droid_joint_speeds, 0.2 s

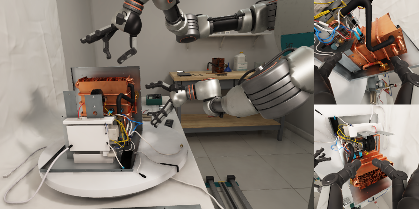R joints 82 13 -72 85 54 -103 70, 728 -89 456, 41 -13 -90, 90 -10 43, 21, tips 0 -20 145, 23 102 129, 0 18 147, -23 100 132. L joints 56 -4 -107 77 -25 -73 -108, 612 -192 280, 94 -28 -20, -1 -59 81, 100, tips 0 60 145, 23 -103 129, 0 -58 147, -23 -102 130. Torso joints 841. Base. Camera 662 614 475, -9 -96 -26, -99 10 -3

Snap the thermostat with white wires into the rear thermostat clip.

[0.02, -0.02, 0.02, 0.00, 0.02, -0.03, 0.01, 0.84, 0.000, 0.000, 0.000, 0.000, 0.000, 0.000, 0.000, 0.000, 0.000, 0.000, 0.000, 0.000, 0.00, -0.01, 0.00, -0.02, 0.01, 0.01, 0.00, 0.21, 0.000, 0.000, 0.000, 0.000, 0.000, 0.000, 0.000, 0.000, 0.000, 0.000, 0.000, 0.000, 0.000, 0.000, 0.000, 0.00]
